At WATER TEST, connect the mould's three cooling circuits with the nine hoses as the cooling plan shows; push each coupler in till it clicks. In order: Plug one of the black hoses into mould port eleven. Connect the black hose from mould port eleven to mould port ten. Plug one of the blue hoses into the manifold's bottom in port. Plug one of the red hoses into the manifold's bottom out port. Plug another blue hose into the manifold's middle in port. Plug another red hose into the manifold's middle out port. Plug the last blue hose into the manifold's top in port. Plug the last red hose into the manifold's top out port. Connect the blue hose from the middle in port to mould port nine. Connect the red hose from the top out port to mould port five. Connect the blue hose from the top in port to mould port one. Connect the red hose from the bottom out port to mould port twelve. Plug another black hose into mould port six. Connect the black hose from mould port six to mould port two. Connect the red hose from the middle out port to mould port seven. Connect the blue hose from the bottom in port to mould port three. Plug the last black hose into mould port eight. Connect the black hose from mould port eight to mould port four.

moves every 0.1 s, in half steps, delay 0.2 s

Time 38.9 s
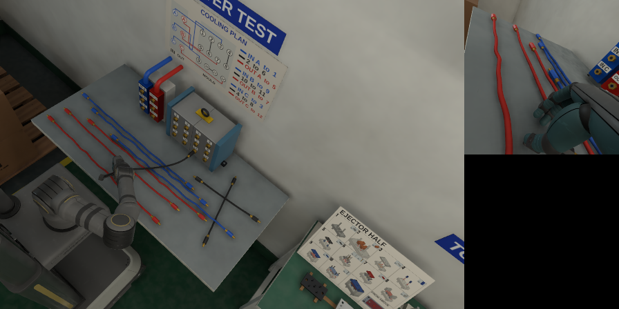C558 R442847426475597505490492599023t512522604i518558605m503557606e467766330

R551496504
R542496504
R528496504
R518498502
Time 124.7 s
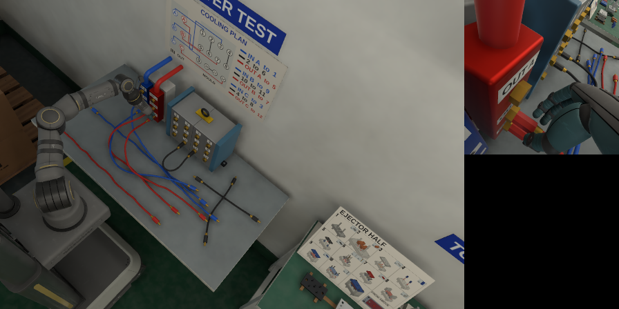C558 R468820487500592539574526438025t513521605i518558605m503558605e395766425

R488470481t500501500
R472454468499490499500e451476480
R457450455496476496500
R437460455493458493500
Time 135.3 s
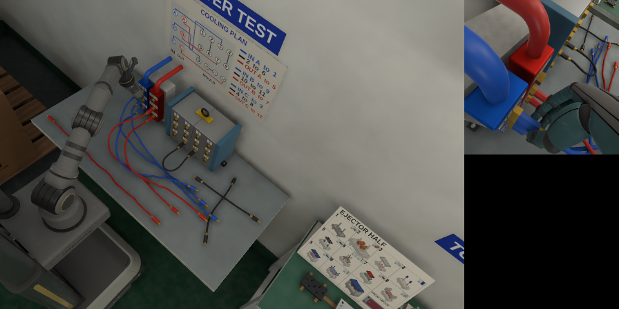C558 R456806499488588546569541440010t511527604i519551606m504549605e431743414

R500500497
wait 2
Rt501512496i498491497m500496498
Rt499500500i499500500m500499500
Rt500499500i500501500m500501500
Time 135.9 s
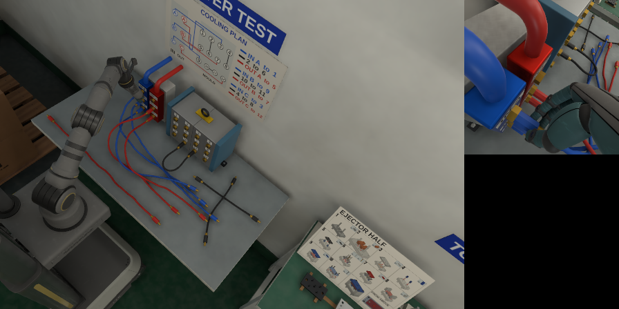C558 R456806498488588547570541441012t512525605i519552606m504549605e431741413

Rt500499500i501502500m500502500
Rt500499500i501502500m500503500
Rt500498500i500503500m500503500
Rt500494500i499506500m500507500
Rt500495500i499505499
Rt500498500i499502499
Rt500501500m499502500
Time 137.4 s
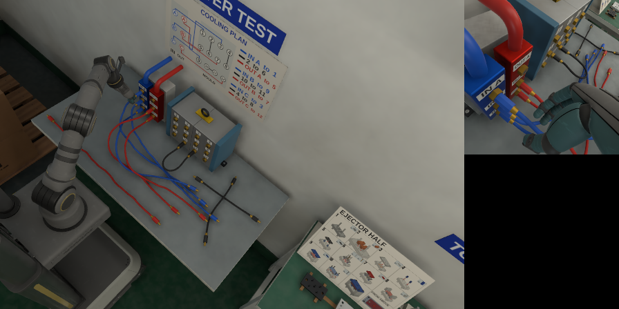C558 R442797488485589542581536453024t512521605i518558605m503558605e426726401

R350516482492428480500
R353516485495426477500
R356522488498426477500
R362534488502426479500
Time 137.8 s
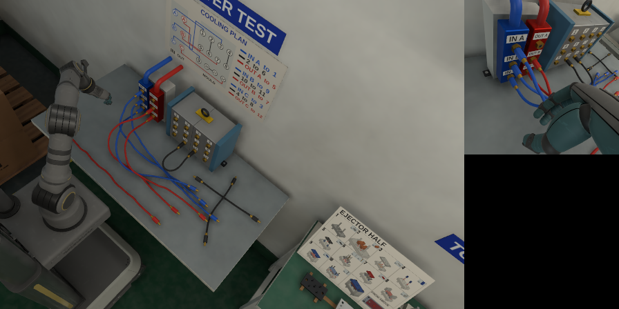C558 R415800482481593530597523489024t512521605i518558605m503558605e418722398

R364552488505428479500
R370570488506428480500
R379586489509430480500e454526533
R391600490509434483500e452534540
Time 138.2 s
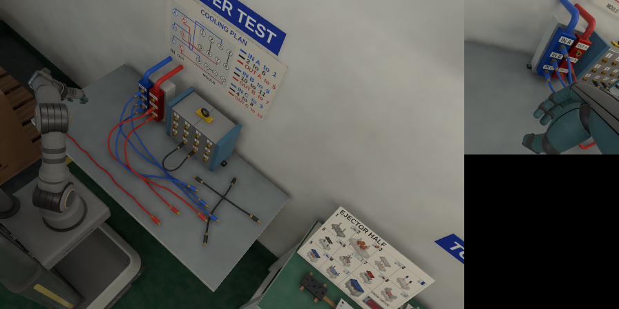C558 R390807480483596523594509533024t512521605i517558605m503558605e411723400

R411602491510444488500
R434594491509458492500
R459578495507470496500
R477564497506482497500
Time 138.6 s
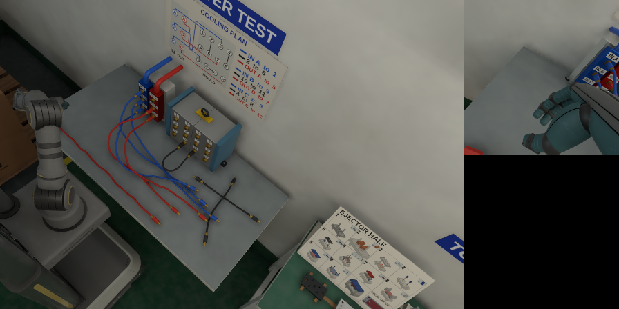C558 R371824478485596521574497567024t512521605i517558605m503558605e403730408

R492544500503490497500
R497524500
hold
hold
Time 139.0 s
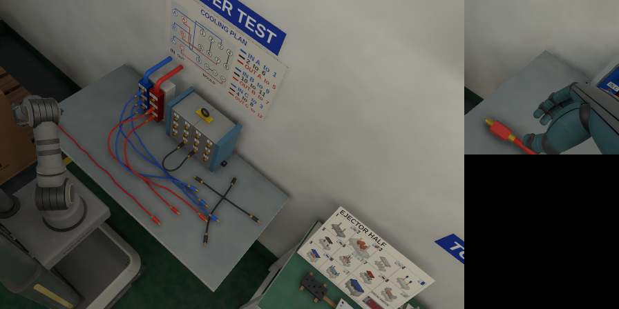C558 R367835478485596522566493575024t512521605i517558605m503558605e400735412

hold
R491512511
R480524522
R475538523
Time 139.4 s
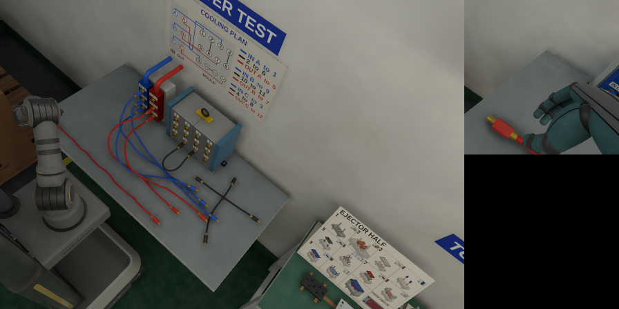C558 R366836478485596522566493575024t512521605i517558605m503558605e399736412

R484540515
R493536507501500501500
R500530503
R501526501
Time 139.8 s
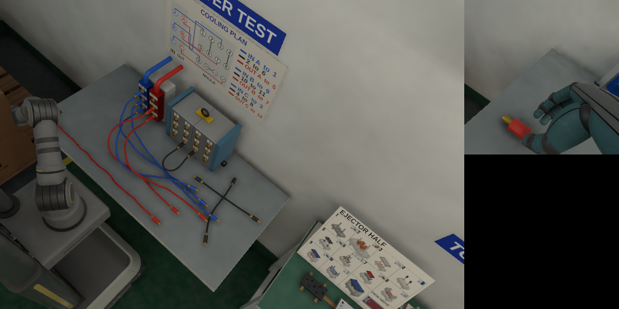C558 R362843481485596522566493575024t512521605i517558605m503558605e396743416

R501520499
R501512499
hold
hold
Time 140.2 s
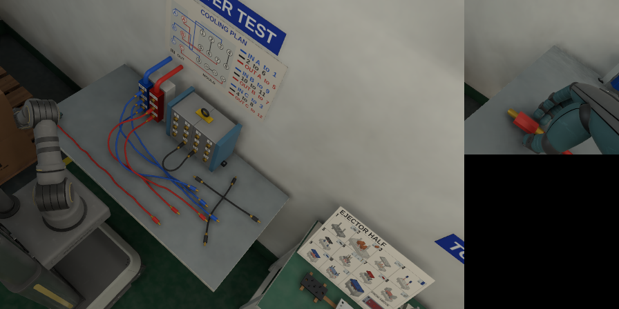C558 R362847482484596523566493575024t512521605i517558605m503558605e395745418

hold
Rt500504500i500497500m500497500
Rt500506500i500495500m500495500
Ri500495500m500495500
Rt500506500i500495500m500495500
Rt500501500i500499500m500495500
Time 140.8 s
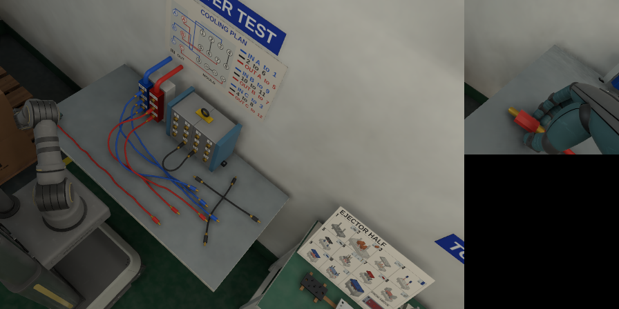C558 R362847482484596523566493575017t513525605i517555605m503555605e395745418

Rm500495500
Rm500494499
Rm500494499
R500500500t501507498i500496499m500498499
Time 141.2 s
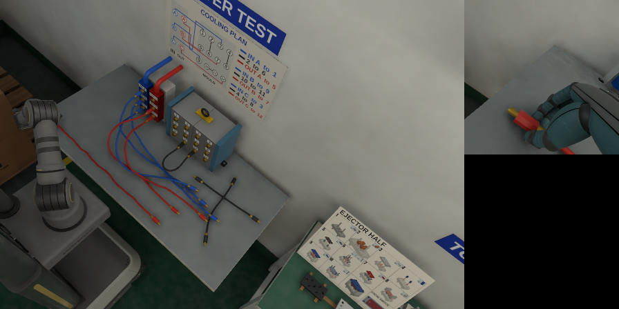C558 R363847482484596523566493575014t512525605i518554606m503550606e395745418

Rt501516495i500491497m501497498
Rt502523492i500487496m501494497
Rt502523491i499486495m501493497
Rt502516495i499490497m500495498
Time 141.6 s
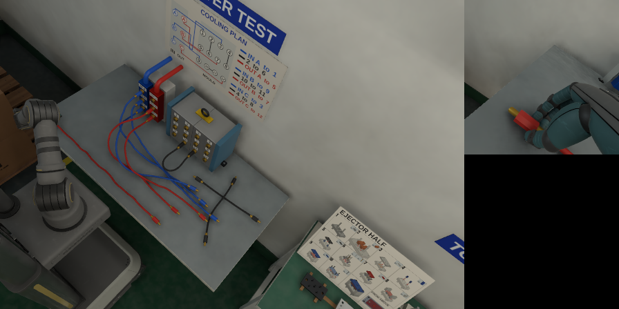C558 R362847482484596523566493575011t513527605i518553605m503549605e395745418

hold
R503496500
R506484500t501517494m500494497
R513466499
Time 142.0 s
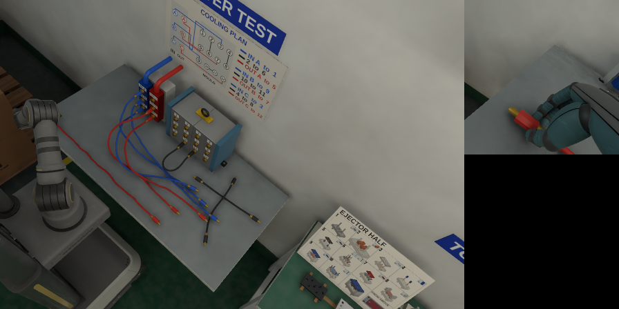C558 R362847482484596523566493575011t513528605i518553605m503549605e395745418

R527446496497510503500
R548430496496520504500
R578418492493536510500
R605412491491548511500i500489496
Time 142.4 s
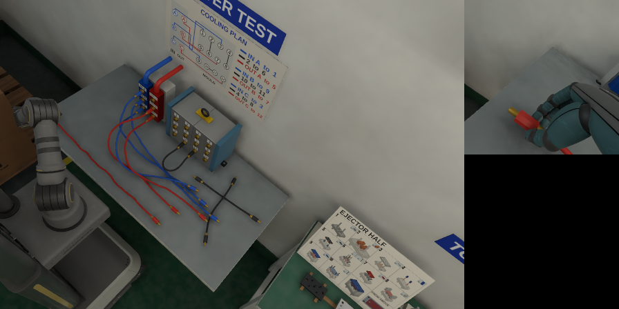C558 R365841481484596522568494573011t513528605i518553605m503549605e399739415

R623414487490558515500
R632420488490566518500t502520493i499487496m501493497
R636426486491570520500t502522492i499486495m501492497
R636428489492572521500t502523491
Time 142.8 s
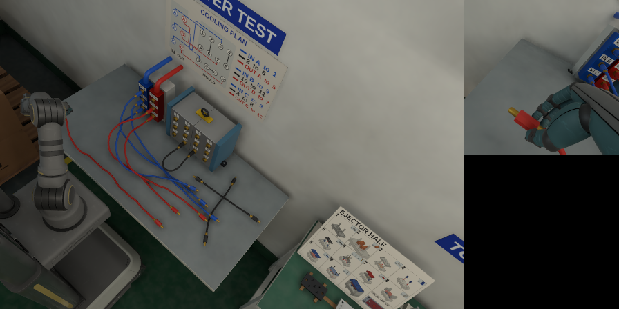C558 R383826480483596523587503550010t513528605i518552605m503549605e409728407

R635430488494572522500i499485494
R635432491498574524500m500491496
R635434491501574524500
R636436492504574521500
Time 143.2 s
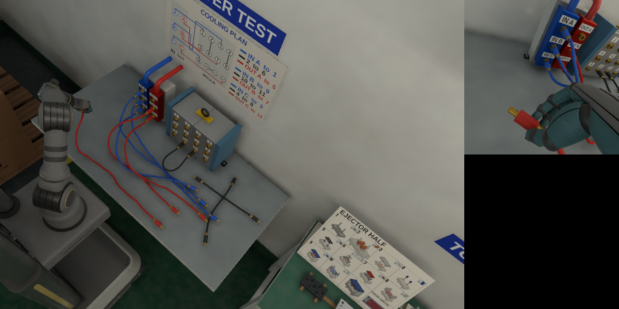C558 R407813478481594527598518508010t513528605i518552605m504549606e417722399

R642446492505570520500
R647460495507568519500
R649484499508560517500
R643504505508554514500
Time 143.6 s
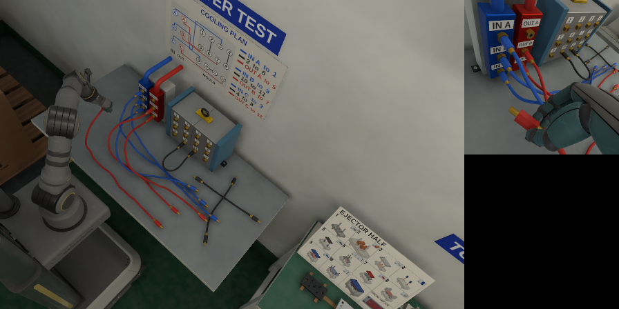C558 R431802477483591538589531466010t513528605i517552605m503549606e424721394

R624520512507540510500
R601522517504526504500
R574518520503512500500
R553512521
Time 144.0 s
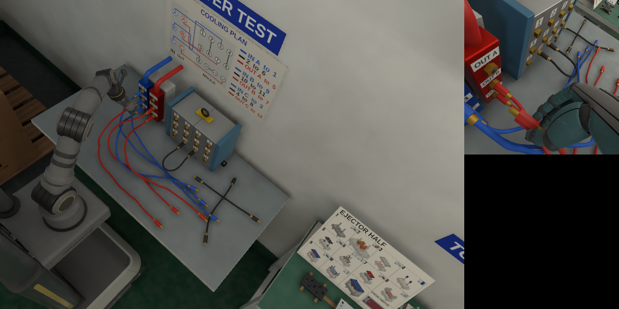C558 R455803479488588546571540442010t513528605i517552605m503549606e432726398

R531506515
hold
Rt502517494i500489496m501494497
R500498500
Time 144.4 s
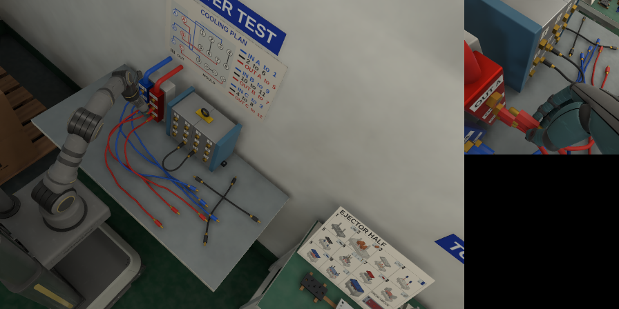C558 R464805482490588547569540440010t513528605i517552605m503549606e435729401

hold
R501498501
R506500506499496501500
R510500513497492503500
